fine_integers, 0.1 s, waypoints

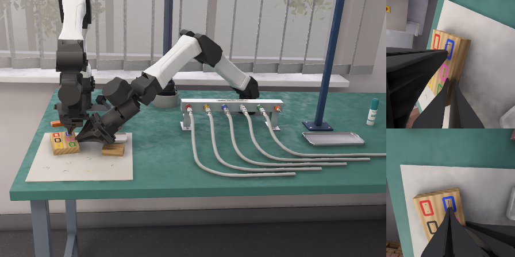R 358 -294 35, -4 -7 -100, -29 95 -6, 0. L 386 -260 24, 22 -77 -60, -18 57 -80, 8. Camera 1618 -42 597, -91 9 -40, 7 100 6
35773,-29423,3502,4584,-30526,996,43,38604,-26040,2387,-4034,26826,-13412,817

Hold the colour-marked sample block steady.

35851,-29398,3563,4638,-30600,965,16,38601,-26044,2373,-4041,26811,-13392,795
